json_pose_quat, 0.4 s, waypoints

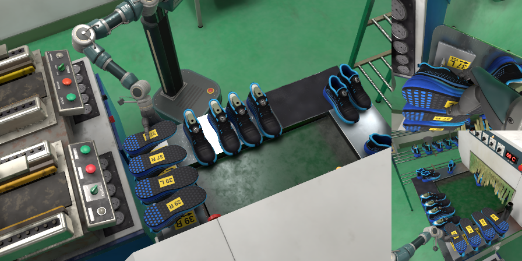R 379 -641 153, 63 -73 -27, -3 32 -95, 70, tips 12 4 126, 21 92 126, 5 85 127, -13 82 122, -27 86 110. Base. Camera 1198 -1180 1711, -37 37 -85, 82 56 -11
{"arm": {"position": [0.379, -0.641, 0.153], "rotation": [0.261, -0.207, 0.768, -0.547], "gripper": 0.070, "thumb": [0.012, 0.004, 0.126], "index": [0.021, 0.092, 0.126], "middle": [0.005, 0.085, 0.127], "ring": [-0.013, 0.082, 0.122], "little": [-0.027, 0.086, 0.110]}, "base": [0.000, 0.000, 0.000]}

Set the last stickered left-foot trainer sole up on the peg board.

{"arm": {"position": [0.377, -0.643, 0.153], "rotation": [0.258, -0.208, 0.768, -0.548], "gripper": 0.056, "thumb": [0.014, 0.032, 0.125], "index": [0.021, 0.069, 0.126], "middle": [0.004, 0.069, 0.124], "ring": [-0.013, 0.080, 0.121], "little": [-0.028, 0.086, 0.109]}, "base": [0.000, 0.000, -0.001]}
